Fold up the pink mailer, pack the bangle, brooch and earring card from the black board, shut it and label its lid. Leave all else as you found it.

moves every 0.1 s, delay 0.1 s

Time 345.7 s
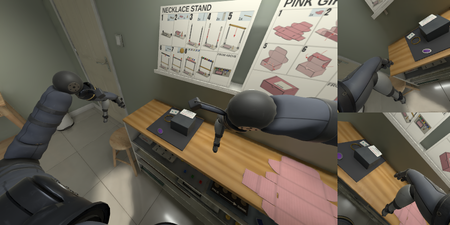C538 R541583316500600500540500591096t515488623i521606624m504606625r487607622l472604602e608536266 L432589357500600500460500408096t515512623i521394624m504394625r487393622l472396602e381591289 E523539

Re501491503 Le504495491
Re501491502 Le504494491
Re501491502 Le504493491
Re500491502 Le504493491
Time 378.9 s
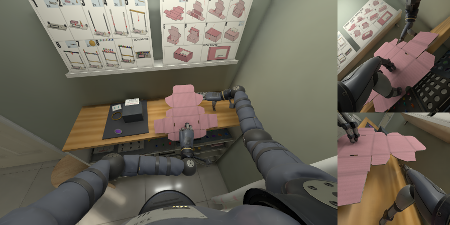C548 R557641389475596514407472524096t517468613i527643597m505653602r482644598l461625584e583600304 L524646339495571571484569430056t514489624i524418626m506417625r490460566l479461560e443613283 E491549

L498503508482499498500
L498503507481499499500e496494506
Ri501500500 L498504507481500499500m500502501e497493507
L498505507481500498500e498495506
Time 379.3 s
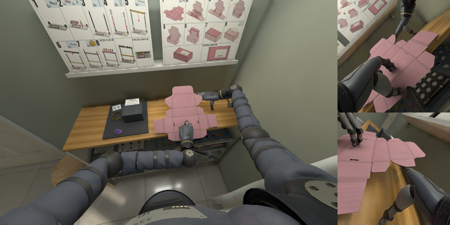C548 R557641389475596513407473523096t517468613i526643597m505653602r482644598l461625584e582600304 L524646340497586551486550415057t515489625i524418626m506417625r490460566l479461560e441611285 E491549

L498505506481499499500e500495505
Ri501500501 L498506506481499499500e502494506
Ri500500501 L498506506480499499500e502489510
L498507505480500500500e502484515
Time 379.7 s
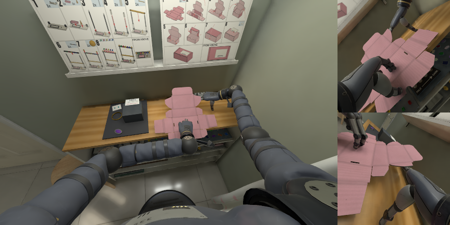C548 R557641389475596513407473523096t517468613i527643598m505653602r482644598l461625584e582600304 L524645342499597524488524404056t515489625i524418626m506418625r490460566l479461560e442607289 E491549

Ri499500500 L498506504480500500500m501501502e503481516
Ri500505493 L498506504479499500500e504480515
L499506504479499500500t501499500e505480514
L499506503481500500500t500499499e506482513
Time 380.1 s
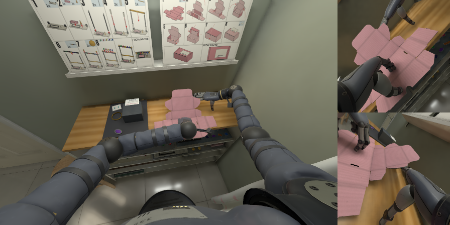C548 R557641389475596513407473523096t517468613i526644597m505653602r482644598l461625584e582600304 L523645343499600497488497401055t517488625i524418625m507419625r490460566l479461560e443598296 E491549

Ri502505493 L499505501487500500500t499500499m500500501e504489507
Ri503505493 L499507498i500498500m500499501
Ri504505493
Ri504504493 Lt499501500m500498501
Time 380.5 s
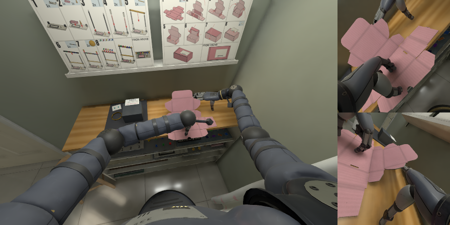C548 R557641389475596513407472523096t517468613i527647593m505653602r482644598l461625584e582600304 L524644343499599489488488401055t516488624i524419625m506419625r490460566l479461560e444594298 E491549

Ri503504493
Ri501504494 Li499498500m500498501
Ri500504493 Lt500504500i499495500m500494501
Ri498503495 L498508495t500512500i499485499m500484500e499500500
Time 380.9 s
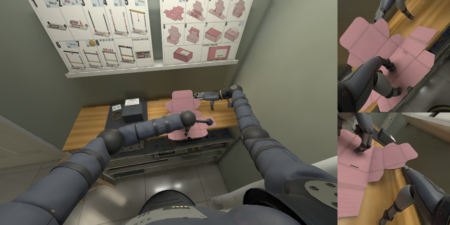C548 R557641389475596513407472523096t517468613i529650588m505653602r482644598l461625584e582600304 L524644343499599489488489401056t515489624i524418625m506418625r490460566l479461560e444594298 E491549

Ri496498503 L498508492t500520500i499473498m501472500e497499501
Ri496491512 L498509491499500501500t500520499i499470495m501467498e496502499
Ri498489515 L497510492501500500500i500473493m501468497e495505497
Ri501488514 L497512493503500500500i501496498m501469496
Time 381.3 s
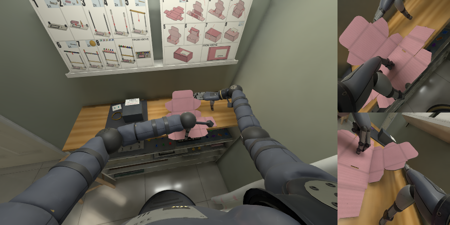C548 R557641389475596513407472523096t517468613i524646593m505653602r482644598l461625584e582600304 L524644340499600491488491401096t515509624i523390623m506404625r490460566l479461560e442594299 E491549

R501502500500499500500i504487513 L497514493506500500500i501503502m501475495
R502498489498496499500i507492507 L497515492508499499500i501505502
R504494478496492498500i508500499 L498513493510500499500m500498499
R504493473496490499500i506508491 L499512494511500499500i500506502m500505502
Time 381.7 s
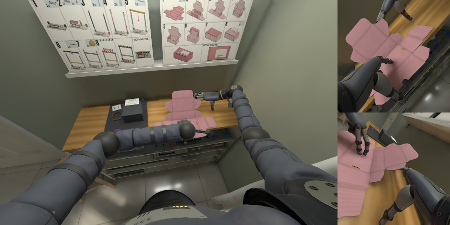C548 R557640384476597509405474519096t517468613i529633607m505653602r482644598l461625584e584601301 L523648337501600508488508401096t515512623i524389622m507375620r490460566l479461560e439598295 E491549

R504495472496490499500i502511489 L499512496511500499500i500507503m499515504
R503499472498491500500i497513486 L499512497511500499500i500508503m499516504
R502504472499492501500i493512485 L499512498511500499500i500509503m499514503e499508495
R502510471500495501500i492509486 L499513498509500499500i500509503m500513503e500506496
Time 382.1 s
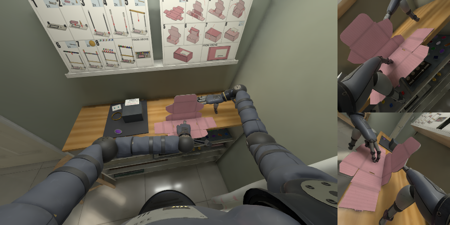C548 R559639373475597502404475508096t517468613i528646594m505653602r482644598l461625584e589604295 L523651337503597525488525404096t515513623i523390623m506385623r490460566l479461560e437602293 E491549

R503513471500497499500i494503494 L500512498507500499500i501509503m500513503
R506512473497499493500i501500499 L500510498503500500500m500513502
R507509478496499489500i509498503 Li501509503m500514502
R505505487497499492500i513497504 Li500510503m500514502
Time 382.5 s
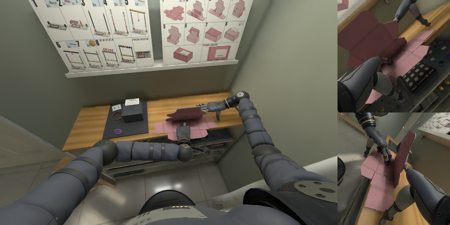C548 R561643360483598499402483505096t517468613i522650588m505653602r482644598l461625584e594609286 L523652338505593537489537408096t515512623i524392623m507389624r490460566l479461560e438603292 E491549

R502502498499500497500i513497504 Lm500514503
R498495513502501502500i513497502 Lm499515503
R495489525504503505500i509499499 Lm499516503
R496491532503505504500i501500500 Li500509503
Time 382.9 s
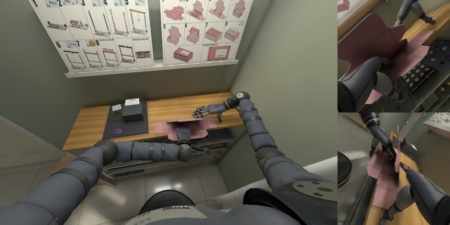C548 R561641364482598501402482507096t517468613i536646592m505653602r482644598l461625584e592608289 L523652338505593537489538408096t515512623i524394624m506390624r490460566l479461560e438603292 E491549

R497497535501506501500i490497505 Lm500516503
R497502536500507499500i486492510 Li501509502m500517502
R501504533500507498500i486493509 Li501510502
R518502520500509497500i494497503 Lm500518502
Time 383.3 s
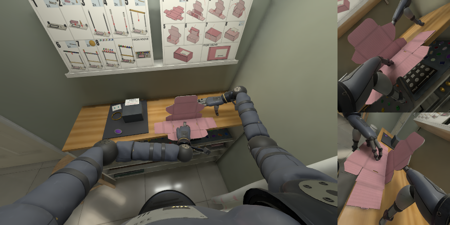C548 R560641379482598502403482517096t517468613i524641600m505653602r482644598l461625584e586601300 L523652338505593538489538408096t515512623i524395624m507391625r490460566l479461560e438603292 E491549

R537498506500511497500i501502498
R548495497500512497500i505503497 Li500511503m499518502
R546494495500511498500 Li499512503
R528497497500507499500 Li499513503
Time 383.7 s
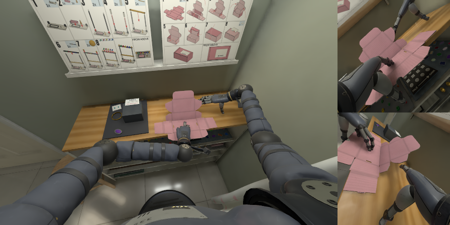C548 R576640380486599504406485532096t517468613i525643598m505653602r482644598l461625584e594600296 L523652338504592538489538408096t515512623i524396624m506392625r490460566l479461560e437603292 E491549

R509500499 L499509497m499518502
Li500512503
hold
Rl500501499
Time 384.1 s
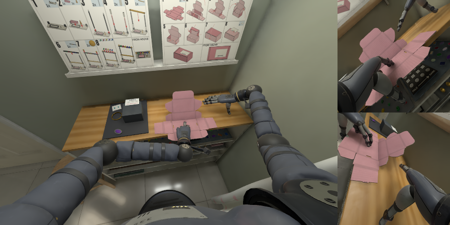C548 R581640379487599505408486535096t517468613i526643597m505653602r482644598l461625584e595600295 L523652338505592538489538408096t515512623i523397625m506394625r490460566l479461560e438603292 E491549

Rt500502502i500495505m500498503r500499501
Rt499508505i499484515m501487511r501480515l501494506 Lm500517502
Rt499514507i498472522m501473519r504428519l508457522
Rt498515506i498473519m501460519r507401486l516423505
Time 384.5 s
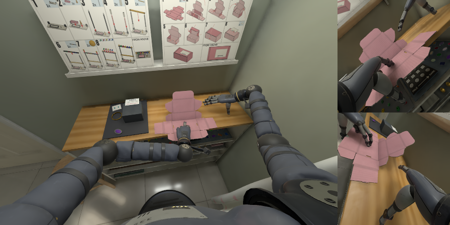C548 R580639379487599505407486535096t516478619i525624615m505634617r485600619l466602601e595600295 L523652338505592538489538408096t515512623i524398625m506394625r490460566l479461560e438603292 E491549

Rt499512505m501469513r506421456l515424472
Ri499487506m501479505r504463449l509454459
Rl502488470 Lm499516502
Rl501499492
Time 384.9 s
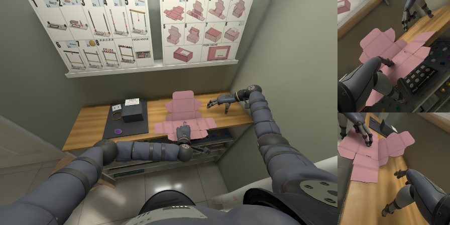C548 R580639379487599505407486535096t515488623i524608623m506607625r490540568l478539565e595600295 L523652338505592538489538408096t515512623i524398625m506394625r490460566l479461560e438603292 E491549

R499499498500501500500r500500498l501500498 L499508497
R495490486500504501500l501500498 L499500497m499515502
R491480472501507502500l500501497 L498490497
R491485458503508506500l500500498 L495484497493503502500
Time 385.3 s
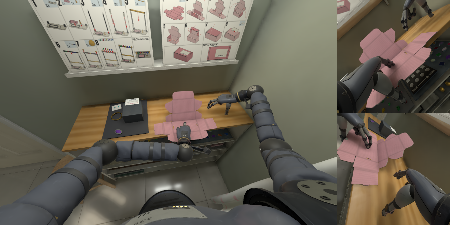C548 R578634370485599508411483542096t515488623i524606624m506607625r490540566l479540561e599604286 L522649336504594535488535407091t515512623i523407627m505407627r490460566l479461560e437602292 E491549

R494499450505507511500l500500498 L492480497489508502500i500499500m500500501
R495510447506505514500 L490479498487511502500i500489498m501488499e479478513
R494514447507505515500e491530434 L489480500486511503500i500487497m501486498
R489517450507504514500e481527438 L489484502488513503500
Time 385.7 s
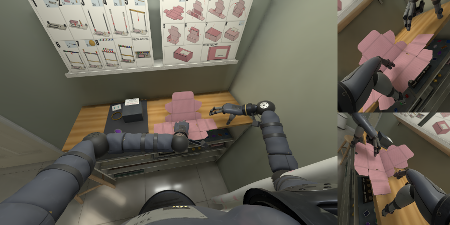C548 R575637351469594518419465546096t515488623i524606624m506607625r490540566l478539560e600617259 L518641336504598519474519405096t515512623i523399626m506399627r490460566l479461560e429594297 E491549

R481519454507502512500 L489489503491515503500m500495499
R474521457506500511500 L488493505494516502500
R470521460506500511500 L488497506496517502500i500499500
R469521462506500511500 L488500508498517502500
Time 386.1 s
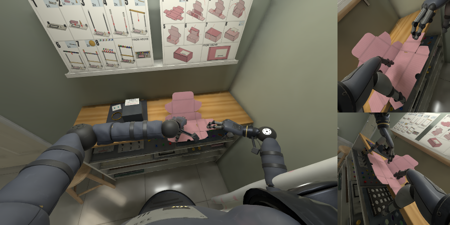C548 R564645332454584528427446543096t515488623i524606624m506607625r490540566l478539560e588625236 L514638337503600508451508413096t515512623i523395624m506394626r490460566l479461560e420586299 E491549

R468522462506499511500 L488501509498517501500
R470527468505499509500 L489501509498518501500
R473534476503500507500e483500477 L489501509498518502500
R478538490501500504500e493500491 L490501510498518502500
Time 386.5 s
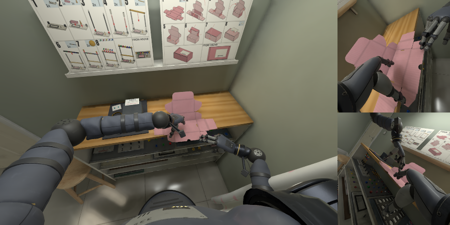C548 R549658318443575534436433538096t515488623i524606624m506607625r490540566l478539560e576628222 L508638342502600504428504431096t515512623i523396625m506394626r490460566l479461560e414579300 E491549

R483538503e500502505 L491501511498518501500
R487529516e503504517 L492502512498517501500
R490517524e501505525 L492502512498517501500
R494507520 L494507513499515501500
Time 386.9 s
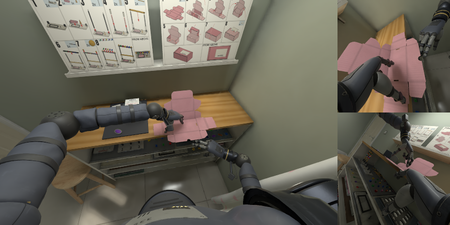C548 R544669324442574534436433538096t515488623i524606624m507607625r490540566l478539560e575629228 L505639346501600501414501449096t515512623i523396625m506394626r490460566l479461560e412573302 E491549

R498502509 L496514516500512501500
L499520511500508501500e512508502
L500521505e509509500
L500515501
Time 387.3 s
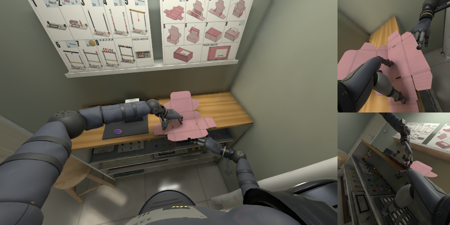C548 R544669326442574534436433538096t515488623i524606624m507606625r490540566l478539560e575630230 L504646351501600501408501460096t515512623i523396625m507395625r490460566l479461560e416575302 E491549

hold
L498509499m500498500
L499508499498500502500
L499508499
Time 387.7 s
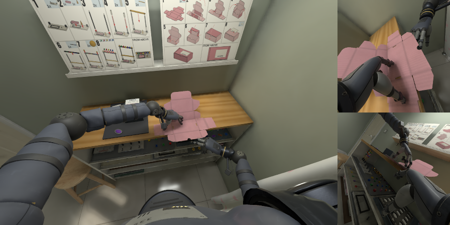C548 R544670327442574534436433538096t515488623i524606624m507606625r490540566l478539560e575630231 L504646351502600502408502460096t515512623i523396625m507394625r490460566l479461560e416576302 E491549

L500508499m499498501
Rm499501500
hold
R501500501 Lt500499500m499497501
R501501502
hold
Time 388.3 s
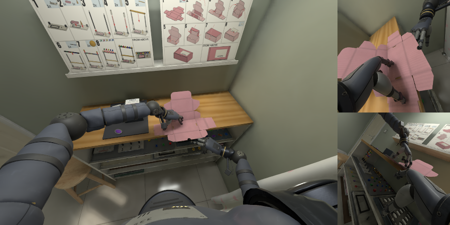C548 R544670327442574534436433538096t515488623i524606624m506607625r490540566l478539560e575630231 L504646352502600502408503460096t515513623i523396625m507395625r490460566l479461560e416576303 E491549

Lm499496501
Lt501499501
L499508499
Rm501500499
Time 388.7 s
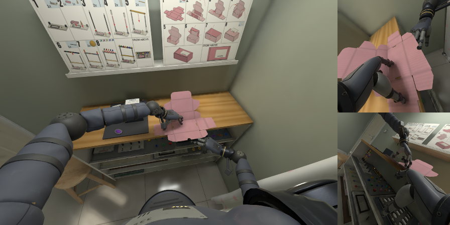C548 R544670327442574534436433538096t515488623i524606624m506606625r490540566l478539560e575630231 L504646352502600502408503460096t515512623i523396625m507394626r490460566l479461560e416576303 E491549

hold
Lm499496500
R500498500 L499509499
R501487497499500497500m500501500 L499510499501500501500
R502476493497500494500 L499511498503500500500
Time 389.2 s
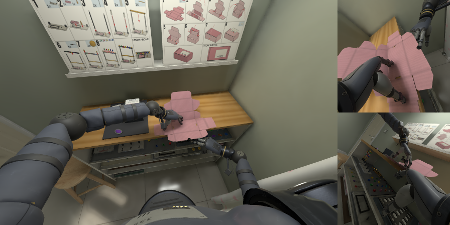C548 R544667326444576533435435538096t515488623i524606624m506606625r490540566l478539560e576629229 L504646352503600503408504461096t516513623i523396625m506393625r490460566l479461560e415577302 E491549

R501469493495502492500 Lt500498500m499497500
R500466496495504492500 L498511498500499501500
R499466502495505492500 L498511498
R498468509494506491500m499504499 Lt500496501m501501501
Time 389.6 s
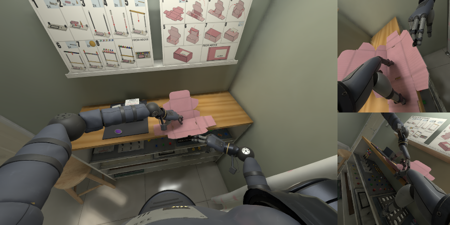C548 R544652324457586529429448548096t515488623i524606624m507603626r490540566l478539560e583625223 L504646352502600506409505459096t515513622i523396625m504390625r490460566l479461560e415576302 E491549

R496470515493506490500m499506499
R495474520492506490500 Lm502503501
R494480524491505489500m498507499 Lt501496501m503504501
R494486527491503488500m498507499e507503546 Lt501495501
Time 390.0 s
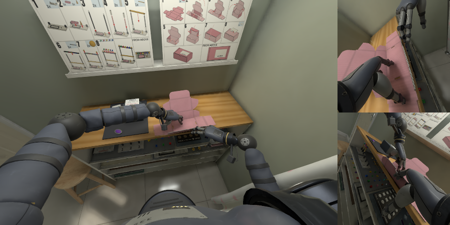C548 R543643331472593522426464557096t515488623i524606624m507605626r490540566l478539560e589624234 L504646352501600505409503459096t514513622i523396625m505391626r490460566l479461560e415576303 E491549

R495495528492502490500m498506499 Lm502504500
R496503527493501492500 Lt502495501m502505500
R498506518495500495500
R500505505498500499500
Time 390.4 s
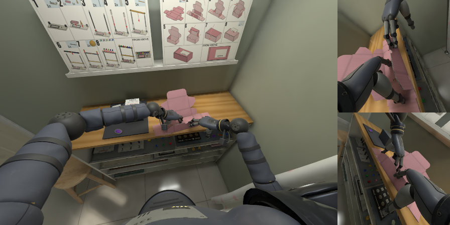C548 R542642340483598514423478561096t515488623i524606624m507609625r490540566l478539560e590625249 L504646352501600505409503460096t514512622i523396625m507393625r490460566l479461560e416576303 E491549

R503503486504500505500m498502500 Lm501503500
R506504471508500511500m498501500 Lt502496501
R508511466510497514500m499500500e494498443 Lt502495501
R508517472508496513500e492497454 Lm500503501
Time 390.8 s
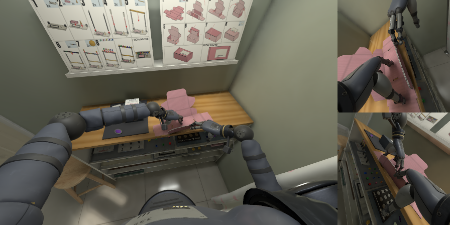C548 R544644328467591524427459555096t515488623i524606624m505609625r490540566l478539560e589624232 L504646352501600505409503460096t514513622i523396625m507394625r490460566l479461560e415576303 E491549

R510508484499501509500m501497500e499496476 Lt503495501
R512493495489507504500
R513485499484509502500
R513482499483509501500 Lm499503501
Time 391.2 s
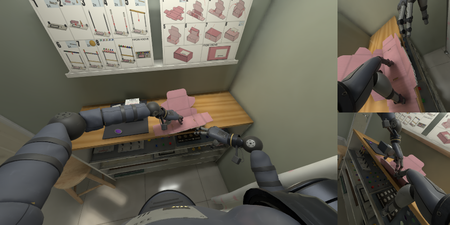C548 R548642325463591516434462565096t515488623i524606624m506607625r490540566l478539560e592622227 L504646351501600505408503460096t514513622i523396625m507394625r490460566l479461560e416576303 E491549

R515482499483510501500
R516483499483510501500
R516485503484510503500 Lt504495501
R516489508486510505500
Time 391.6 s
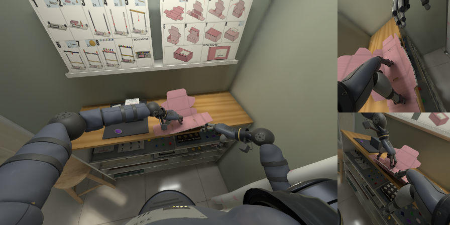C548 R555634324462592499446478581096t515488623i524606624m506607625r490540566l478539560e598619232 L504646352501600505408503460096t514513622i523396625m507394625r490460566l479461560e415576303 E491549

R517494512487510508500
R518497514489511510500 L499511498501500499500
R518499516490511512500 L499511497505500501500
R517501517490511512500 L499511496509499503500m499502501
